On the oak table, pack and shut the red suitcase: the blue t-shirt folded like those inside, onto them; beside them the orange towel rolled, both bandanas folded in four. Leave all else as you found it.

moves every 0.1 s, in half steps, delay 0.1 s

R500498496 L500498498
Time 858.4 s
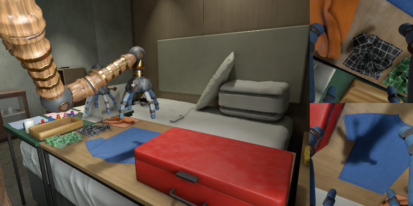C514 R476566493500600500441500581196t500390679i609500679m500609679r391500679e403533429 L401586592500600500559500419196t500610679i610500679m500390679r390500679e376550497

Ri503500499r497500499
Ri513500494r487500494
Ri523500489r477500489
R498498498i530500482r470500482
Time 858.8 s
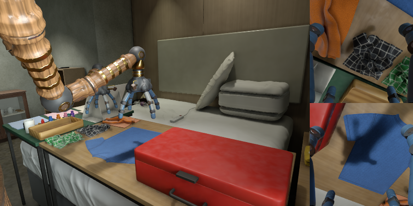C514 R476566493500600500441500581196t500390679i622500674m500609679r378500674e403533429 L401586592500600500559500419196t500610679i610500679m500390679r390500679e376550497

Ri521500487r479500487
Ri513500490r487500490
hold
Ri503500497r497500497
hold
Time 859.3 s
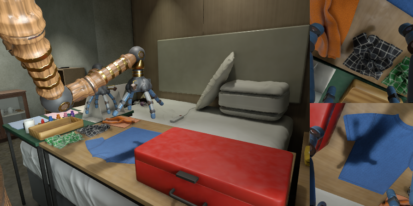C514 R476566493500600500441500581196t500390679i644500660m500609679r356500660e403533429 L401586592500600500559500419196t500610679i610500679m500390679r390500679e376550497

R504500490t500506500m500494500
R511498480502498498500t500512500m500489500e496498502
R522498465502496498500t500511500m500489500e486492505
R530498451504496496500t500509500i503500497m500489500r497500497e480488507 L498496496
R537498440504496496500t500506500m500489500e476484509
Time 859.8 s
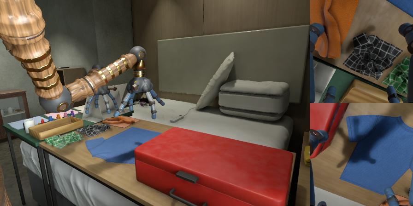C514 R480566488501600501439500579175t500403679i643500660m500597679r357500660e400532429 L401586592500600500559500419196t500610679i610500679m500390679r390500679e376550497

R539498430504494494500t500505500m500489500e473478515
R542500424502492494500t500505500m500489500e471472521
R542500422502492494500t500507500m500489500e475466527
R540500422502494494500t500508500m500489500e477460531
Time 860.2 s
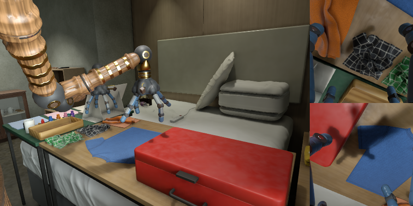C514 R489566474504600506435498576154t500410679i643500661m500583679r357500661e393526432 L401586592500600500559500419196t500610679i610500679m500390679r390500679e376550497

R536500422502494494500t500508500m500489500e480454535
R534502419502494494500t500508500m500489500e493470524
R534502417504494492500t500508500m500490500e510504498
R534502415504492492500t500508500m500495500e519526485
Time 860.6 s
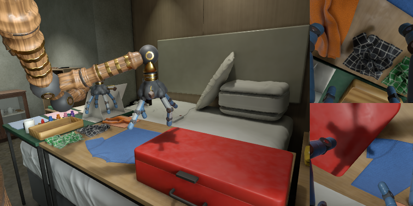C514 R497567457507599509431498572129t500421679i643500661m500570679r357500661e392522436 L401586592500600500559500419196t500610679i610500679m500390679r390500679e376550497

R530502415504492494500t500508500m500496500e523530481
R528502417504494494500t500509500e525530479
R528504417504492494500t500502499i503500497m500494499r497500497e527530477
R524506417504492494500t500510498i500500499m500483496r500500499e529530477
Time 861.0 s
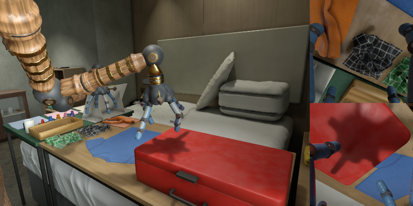C514 R504568439512598514427499568114t500432679i642500661m500565679r357500661e397529431 L401586592500600500559500419196t500610679i610500679m500390679r390500679e376550497

R524506415504492494500t500501500i504500497m500500499r496500497e529532477
R520506415506494492500t500502501m500506501e527528477
R518508415510496490500t500499501i505500496r495500496e522534467
R512512412513498489500i504500496r496500496e512538457
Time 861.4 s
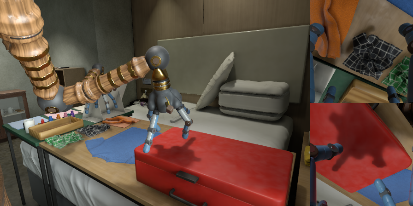C514 R509569421516597520423500564108t500435679i643500660m500562678r357500660e402536425 L401586592500600500559500419196t500610679i610500679m500390679r390500679e376550497

R504518412515498489500e504528464
R494526416515500489500e493512480
R488530417515502489500i501500499r499500499e484520465
R487530423515500489500e484526457
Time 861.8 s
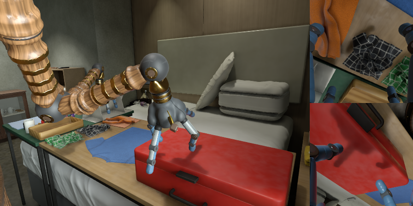C514 R510574404524592530422500563109t500435679i646500657m500564679r354500657e400541417 L401586592500600500559500419196t500610679i610500679m500390679r390500679e376550497

R487526429512500491500e491516476
R489522443508502492500
R492516460506500494500e497506488
R495510476e495510482
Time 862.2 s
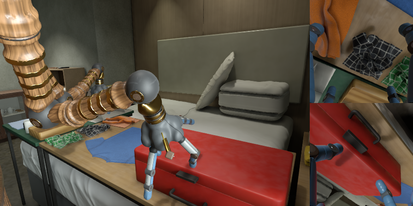C514 R508579390531587538422500563110t500435679i646500657m500564679r354500657e399543413 L401586592500600500559500419196t500610679i610500679m500390679r390500679e376550497

Re497508488
hold
hold
R498500498
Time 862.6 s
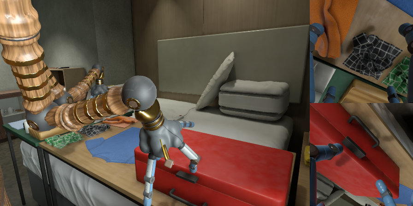C514 R507580388531587539422500563110t500435679i646500657m500564679r354500657e399544412 L401586592500600500559500419196t500610679i610500679m500390679r390500679e376550497

hold
hold
R498500496
hold
hold
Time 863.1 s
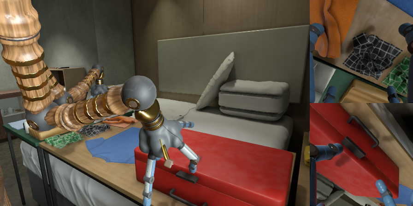C514 R507580388531587539422500563110t500435679i646500657m500564679r354500657e398544412 L401586592500600500559500419196t500610679i610500679m500390679r390500679e376550497

R500500496t500501500m500499500
R502500494t500505500m500495500
R506502490t500505500
R511506486t500505500m500495500
R515510485t500506500m500495500
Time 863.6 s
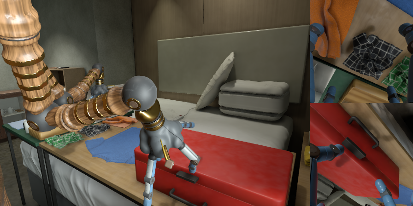C514 R508580387531587539422500563101t500440679i646500657m500560679r354500657e400545411 L401586592500600500559500419196t500610679i610500679m500390679r390500679e376550497

R519514483502502500500t500501500m500499500
R521516483t500507498i497500503m500490498r503500503
R521520489t500502500i500500501m500498500r500500501
R518522495500500498500t500505499i499500501m500494499r501500501
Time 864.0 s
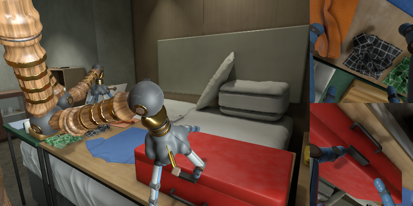C514 R512584384531587539422499563088t500446678i645500658m500553678r355500658e404548408 L401586592500600500559500419196t500610679i610500679m500390679r390500679e376550497

R516524501t500499501i501500499m500502501r499500499
R514524505
R510524504i503500497r497500497
R510520504t500499500
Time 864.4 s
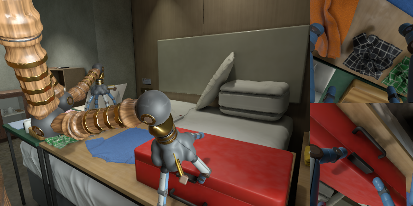C514 R516589385531586539422499563089t500446679i644500660m500554679r356500660e405548407 L401586592500600500559500419196t500610679i610500679m500390679r390500679e376550497

R508514502
R504510500
hold
hold
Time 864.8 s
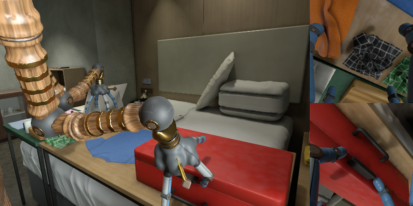C514 R517592386532586539422500563090t500445679i643500660m500554679r357500660e405548407 L401586592500600500559500419196t500610679i610500679m500390679r390500679e376550497

hold
R500500498t500505500i503500498m500495500r497500498
hold
Rt500505500m500495500
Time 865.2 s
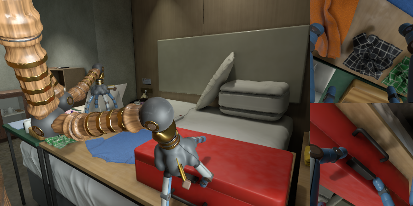C514 R517592386532586539422500563083t500449679i645500659m500551679r355500659e405548407 L401586592500600500559500419196t500610679i610500679m500390679r390500679e376550497

Rt500505500m500495500
Rt500505500m500495500
Rt500505500m500495500
Rt500505500m500495500
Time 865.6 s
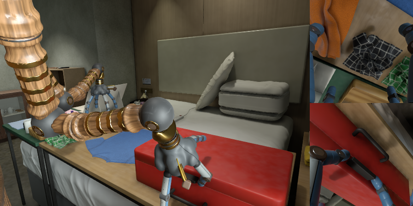C514 R517592386532586539422500563071t500455679i646500657m500546679r354500657e405548407 L401586592500600500559500419196t500610679i610500679m500390679r390500679e376550497

Rt500505500m500499500
Rt500505500
Rt500505498i499500501m500491497r501500501
Rt500514494i494500505m500476491r506500505
Rt500523489i492500506m500463483r508500506
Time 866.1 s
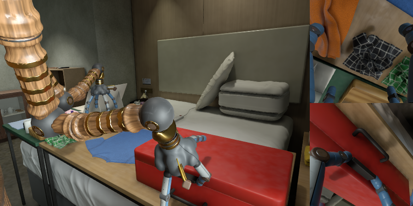C514 R517593386532586539422500563065t500459679i644500659m500544679r356500659e405548407 L401586592500600500559500419196t500610679i610500679m500390679r390500679e376550497

Rt500525488i492500506m500462481r508500506
Rt500526488i492500506m500462481r508500506
Ri492500505r508500505
Ri492500505r508500505
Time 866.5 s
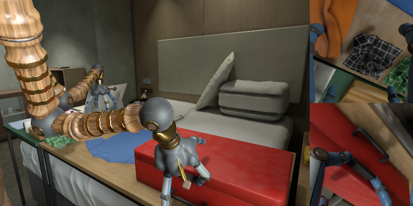C514 R517593386532586539422500563063t500460678i633500667m500543678r367500667e405548407 L401586592500600500559500419196t500610679i610500679m500390679r390500679e376550497

Rt500525488i492500505r508500505
Ri493500504r507500504
Ri493500504r507500504
R500496496i493500504r507500504
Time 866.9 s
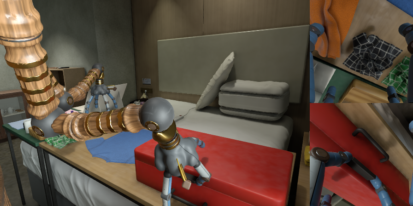C514 R517593387532586539422500563063t500460678i624500672m500543678r376500672e405548407 L401586592500600500559500419196t500610679i610500679m500390679r390500679e376550497

hold
Ri494500503r506500503
hold
hold
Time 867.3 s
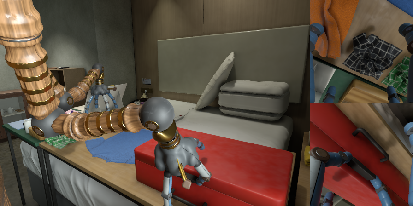C514 R517592387532586539422500563063t500460678i617500676m500543678r383500676e405548407 L401586592500600500559500419196t500610679i610500679m500390679r390500679e376550497

R500494496
R500490496
R500484498500500498500
R500478498502500498500
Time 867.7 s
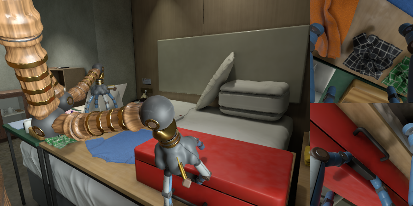C514 R518591387532586539422500563063t500460678i617500676m500543678r383500676e405548407 L401586592500600500559500419196t500610679i610500679m500390679r390500679e376550497

R502470498502500498500
R502464500502500496500
R502462500504500496500
R504460500
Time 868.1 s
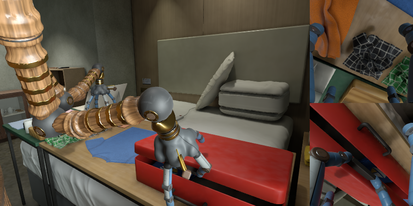C514 R518584387534585541423500563063t500460678i617500676m500543678r383500676e406548407 L401586592500600500559500419196t500610679i610500679m500390679r390500679e376550497

R504460502504498496500
R504458502
R506458504504500496500
R506460504504500496500
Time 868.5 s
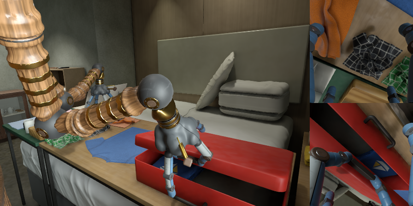C514 R519575389535583543422500563063t500460678i617500676m500543678r383500676e409549406 L401586592500600500559500419196t500610679i610500679m500390679r390500679e376550497

R506460506504500496500
R508460506504500496500e509514476
R508460506504500496500e508520460
R510460508504500496500e512516466
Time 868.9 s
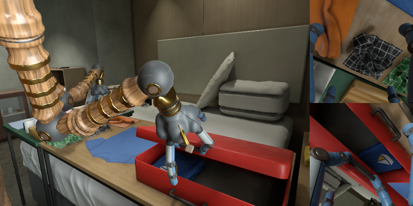C514 R521567391536582544422500563063t500460678i617500676m500543678r383500676e411552401 L401586592500600500559500419196t500610679i610500679m500390679r390500679e376550497

R510460508504500496500
R510462508504500496500
R512462511504500496500
R512462511504498496500
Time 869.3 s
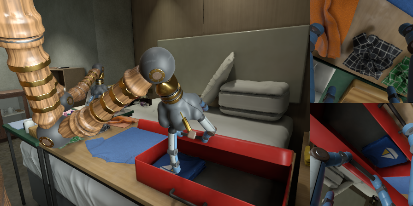C514 R523558394538580546423500563063t500460678i617500676m501543678r383500676e415554397 L401586592500600500559500419196t500610679i610500679m500390679r390500679e376550497

R512464511504498496500
R511464513504500496500
R513464515504500496500
R515464515
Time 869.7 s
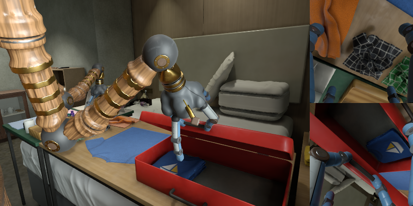C514 R526551397539579548422500563063t500460678i617500676m501543678r383500676e420556393 L401586592500600500559500419196t500610679i610500679m500390679r390500679e376550497

R515466515504500496500
R515468515e528512461
R515468517e532514453
R517468517e536508466
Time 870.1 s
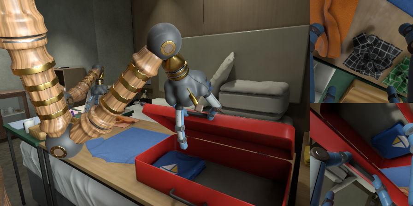C514 R530544402540578548422500563063t500460678i617500676m501543678r383500676e427559384 L401586592500600500559500419196t500610679i610500679m500390679r390500679e376550497

R517468517e535502476
R517470519504500496500i499500501m498462481r501500501e532500491
R515474517e530500493
R513476515e529502481
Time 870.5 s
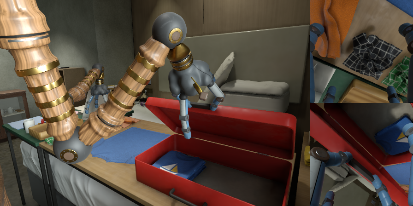C514 R533537406540577549422500563063t500460678i616500677m501543678r384500677e435559382 L401586592500600500559500419196t500610679i610500679m500390679r390500679e376550497

R513480513e525502471
R512484511e523502471
R510486508e521502473
R510486508e521500475
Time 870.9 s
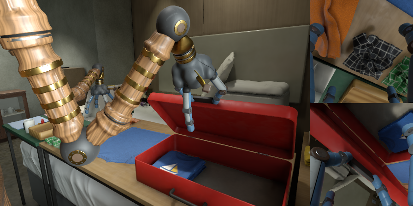C514 R536534409540577549422500563063t500460678i616500677m501543678r384500677e441559377 L401586592500600500559500419196t500610679i610500679m500390679r390500679e376550497

R512484511e523500479
R512484511e523498481 L500498498
R508488508e519498485
R506492504e513500489
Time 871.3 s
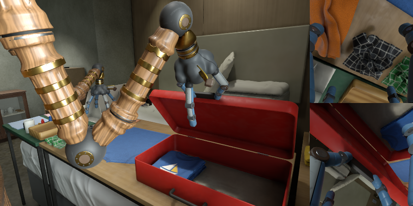C514 R538531412540577549422500563063t500460678i616500677m501543678r384500677e446558373 L401586592500600500559500419196t500610679i610500679m500390679r390500679e376550497

R504494502e508500494
hold
hold
hold
R502498500
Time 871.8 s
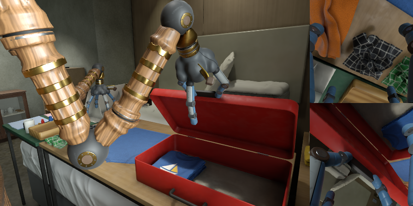C514 R539530412540577550422500563063t500460678i616500677m501543678r384500677e447559372 L401586592500600500559500419196t500610679i610500679m500390679r390500679e376550497

R504494502e508498498
R508490506e516496495
R512488511e522494497
R515484515m497462481e526494499
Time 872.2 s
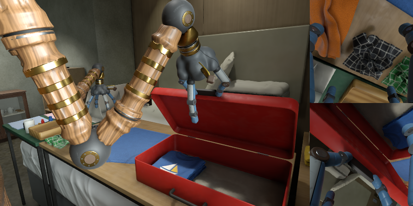C514 R540529414540577550422500563063t500460678i616500677m501543678r384500677e450558372 L401586592500600500559500419196t500610679i610500679m500390679r390500679e376550497

R517482519e530492501
R519482523e532490501
R521480525e534490502
R523480525e534488504
